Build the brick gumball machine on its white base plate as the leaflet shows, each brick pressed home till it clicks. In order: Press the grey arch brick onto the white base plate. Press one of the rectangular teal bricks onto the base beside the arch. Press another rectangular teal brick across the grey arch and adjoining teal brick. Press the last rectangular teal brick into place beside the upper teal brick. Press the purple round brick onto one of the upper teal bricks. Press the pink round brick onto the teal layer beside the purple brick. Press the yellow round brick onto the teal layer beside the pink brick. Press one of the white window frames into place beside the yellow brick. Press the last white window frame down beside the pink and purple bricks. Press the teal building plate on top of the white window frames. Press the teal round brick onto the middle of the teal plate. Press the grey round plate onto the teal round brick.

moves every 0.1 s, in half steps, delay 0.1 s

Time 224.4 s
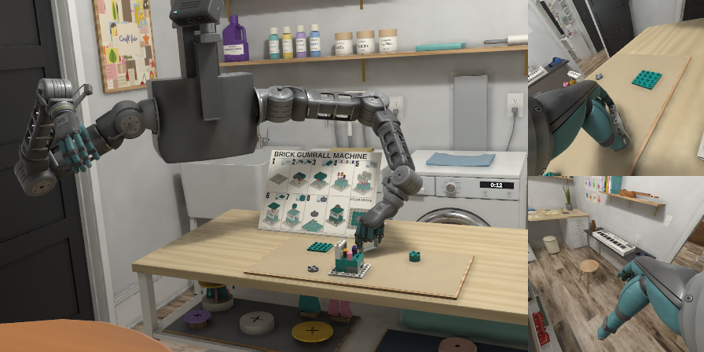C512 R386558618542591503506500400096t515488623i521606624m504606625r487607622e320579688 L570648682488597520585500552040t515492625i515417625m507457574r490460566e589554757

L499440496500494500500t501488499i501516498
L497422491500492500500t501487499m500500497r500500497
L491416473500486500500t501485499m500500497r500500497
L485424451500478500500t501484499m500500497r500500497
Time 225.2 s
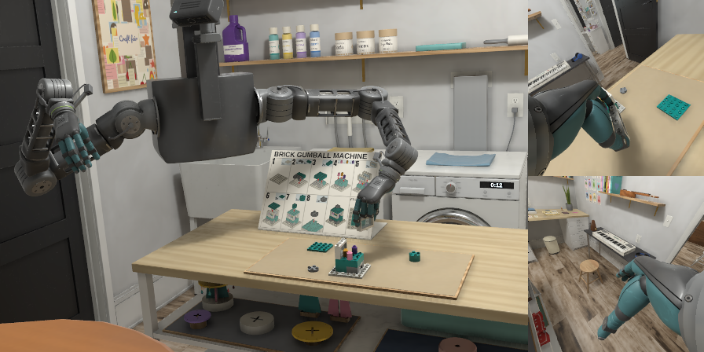C512 R386558618542591503506500400096t515488623i521606624m504606625r487607622e320579688 L566626667484597516572500570039t515492624i514419625m507457568r490460560e589550759

L470506403500466500500m500500497r500499498e502508438
L472512414499468499500
L478514433500474500500t501485499m500499498r500499499
L483514450500478500500
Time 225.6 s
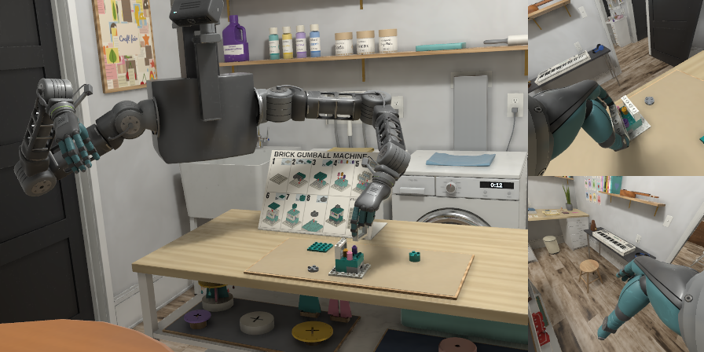C512 R386558618542591503506500400096t515488623i521606624m504606625r487607622e320580688 L559627647481597513554500584039t514492624i515418625m507457564r490458557e589552746

L493514471499484499500
L496514487499488499500
hold
hold
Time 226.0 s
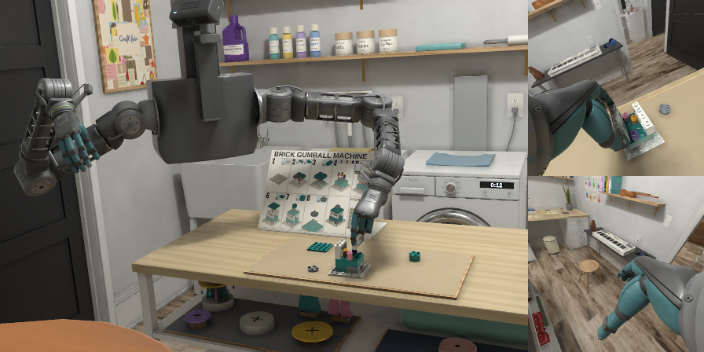C512 R386558618542591503506500400096t515488623i521606624m504606625r487607622e320579688 L557629640480597510543500590040t514492624i515418625m507456563r490458556e589554741

hold
hold
L500510500500498500500
L499518499500496500500
L499524499500496500500
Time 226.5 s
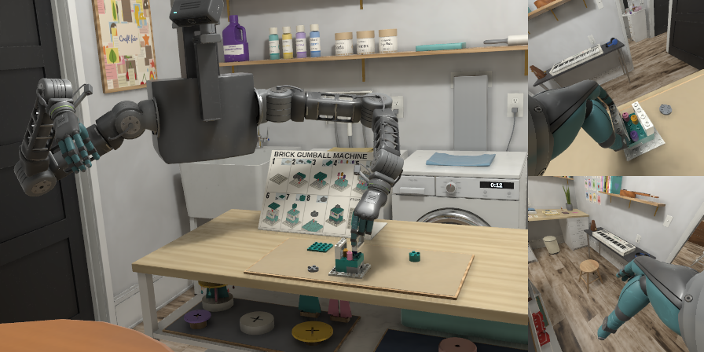C512 R386558618542591503506500400096t515488623i521606624m504606625r487607622e320579688 L557630640480597509542500591040t514492624i515418625m507456563r490458556e589554741

L499522499499496501500
L500520500
L497514500
L497508500
